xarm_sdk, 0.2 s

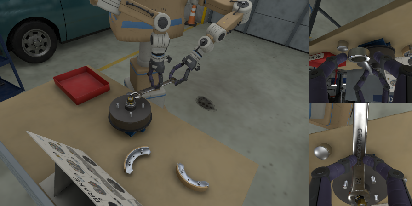R 403 -102 168, 0 0 -100, 96 28 0, 9, tips 0 -14 144, 0 12 145. L 368 23 160, 3 -64 -76, 100 4 0, 47, tips 0 32 146, 0 -32 147. Base. Camera 1130 -440 744, -68 33 -65, 36 93 8
right.set_servo_cartesian([403.3, -102.2, 167.9, 179.9, 0.2, 106.0])
right.set_gripper_position(60)
right.move_thumb(0.0, -14.0, 143.7)
right.move_index(0.0, 11.5, 145.3)
left.set_servo_cartesian([368.0, 23.2, 159.5, -179.7, 40.2, 92.8])
left.set_gripper_position(317)
left.move_thumb(0.0, 31.9, 146.4)
left.move_index(0.0, -31.6, 146.8)
base.move(0.0, 0.0, 0.0)

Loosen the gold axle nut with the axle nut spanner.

right.set_servo_cartesian([403.2, -102.2, 168.8, 179.9, 0.2, 106.0])
right.set_gripper_position(0)
right.move_thumb(0.0, 13.1, 128.4)
right.move_index(0.0, -28.7, 115.9)
left.set_servo_cartesian([366.9, 22.5, 159.5, -179.7, 40.3, 92.8])
left.set_gripper_position(258)
left.move_thumb(0.0, 26.6, 146.3)
left.move_index(0.0, -26.7, 146.8)
